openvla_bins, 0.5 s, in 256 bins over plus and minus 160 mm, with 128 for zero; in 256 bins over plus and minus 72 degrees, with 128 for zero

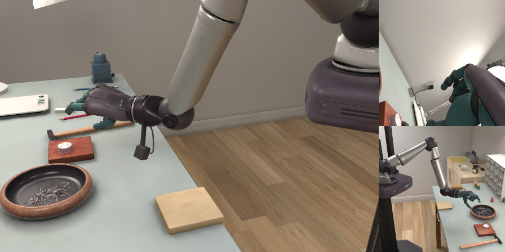R -246 -17 870, -64 25 73, -74 -47 -48, 38, tips 15 10 124, 15 83 125, 6 43 75, -10 40 67, -21 39 60. Camera 481, 0 -91 -41

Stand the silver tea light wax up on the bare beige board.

91 146 171 166 117 88 101 128 128 128 128 128 128 128 128 128 128 128 128 128 128 128
